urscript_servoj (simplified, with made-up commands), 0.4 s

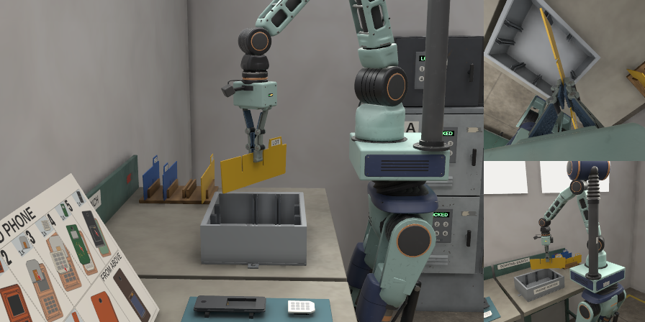R joints -40 11 -14 124 3 45 -31, 362 169 205, 0 -1 -100, 82 -58 0, 2. Torso joints 436. Base. Camera 291 1715 514, 7 -98 -21, -100 -7 -1
servoj([-0.6966, 0.1941, -0.2421, 2.1653, 0.0577, 0.7922, -0.5380])
rq_move(252)
set_torso([0.436])
set_base([0.000, 0.000, 0.0000])

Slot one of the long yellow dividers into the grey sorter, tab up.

servoj([-0.8290, 0.2133, -0.1580, 2.1662, 0.0495, 0.7741, -0.8197])
rq_move(255)
